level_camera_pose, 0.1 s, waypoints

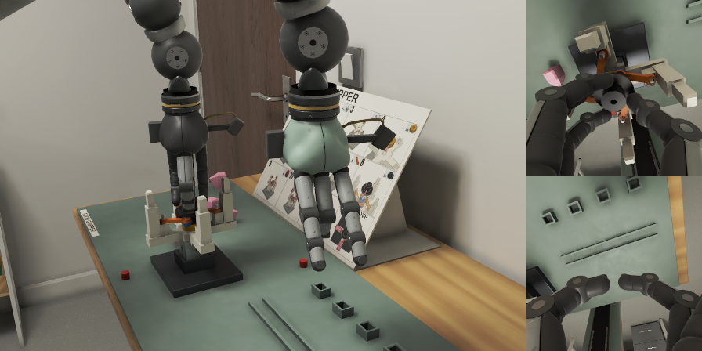R 53 297 654, 0 100 0, 18 0 -98, 8, tips 0 -13 129, 23 103 129, 0 12 131, -23 101 130. L -134 334 883, 0 100 0, 9 0 -100, 43, tips 0 23 143, 23 -10 144, 0 -38 147, -23 -9 144. Base. Camera 479, -1 32 95, 100 4 0
R513574414500600500518500402008t500500500i500500500m500500500r500500500 L467584471500600500509500400043t500500500i500500500m500500500r500500500 B500500500

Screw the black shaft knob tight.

R513574414500600500519500402008r500502499 L467584471500600500508500400052t500508502i500486503m500501500r500485503 B500499500
